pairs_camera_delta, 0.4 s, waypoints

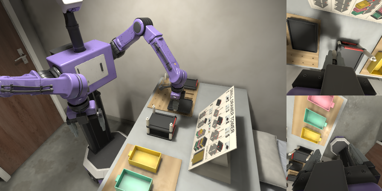R -210 133 654, 7 78 62, -97 20 -15, 94. L 194 64 990, 7 78 62, -37 60 -71, 16. Base. Camera 821, -7 -78 -62

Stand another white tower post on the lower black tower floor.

R: position x=+0 y=+0 z=+0 | L: position x=+1 y=+29 z=-10 rotation rx=-0.4 ry=+0.1 rz=+0.0 grip=-16 | base forward=+0 left=+0 turn_left=+0.0
